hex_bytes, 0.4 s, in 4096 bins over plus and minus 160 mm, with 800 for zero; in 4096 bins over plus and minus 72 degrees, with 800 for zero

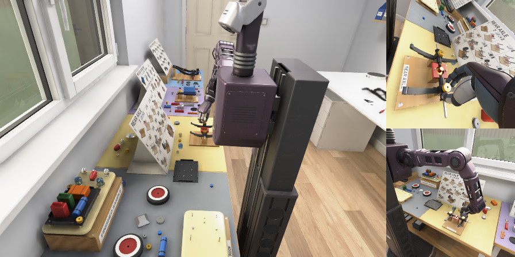R 86 642 1190, 0 100 1, -64 1 -77, 22, tips 12 22 104, 20 57 105, 5 57 105, -8 34 51, -18 33 47. Base. Camera 734, 2 50 86, 100 -3 0

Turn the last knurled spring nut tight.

8017F87F88007FF3C0D217FE82E80C8007D380D80D7CA80D8007FF83480C7FE816800800800
